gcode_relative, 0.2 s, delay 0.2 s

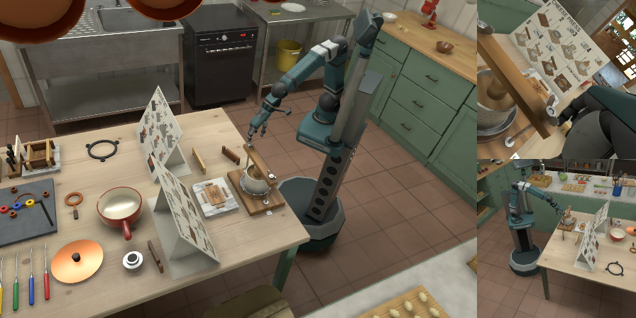R 229 494 220, 1 0 -100, 35 94 1, 35, tips 15 14 124, 14 84 125, 6 44 74. Base. Camera -290 1610 1201, 35 -65 -68, -84 -54 8

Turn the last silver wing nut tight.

G91 G1 X-9.6 Y14.5 Z-0.7 A-0.1 B-0.1 C1.5 S31.0
M100 (index) 0.0 -1.6 0.0
